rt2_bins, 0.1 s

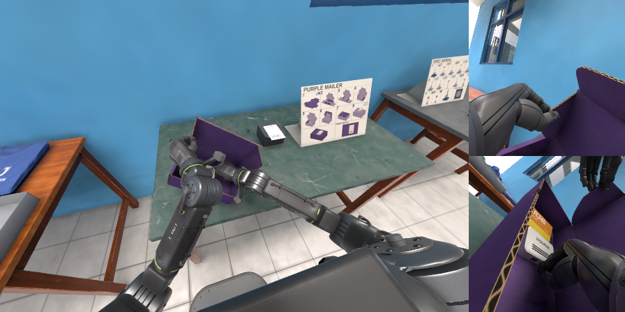R 519 -62 833, 50 26 -83, 59 60 54, 0, tips 12 38 100, 20 42 105, 3 40 105, -10 43 103, -23 44 92. L 522 11 1043, 87 -28 -40, -47 -74 -49, 0, tips 23 -36 103, 16 -45 106, 2 -43 104, -10 -37 100, -22 -38 91. Base. Camera 129 -23 1374, 65 -18 -74, -27 -96 0

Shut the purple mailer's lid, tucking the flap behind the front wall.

0 126 128 129 132 127 128 255 128 128 128 128 128 128 128 128 128 128 128 128 128 128 128 127 124 130 133 127 128 255 128 128 128 128 128 128 128 128 128 128 128 128 128 128 128 128 128 128
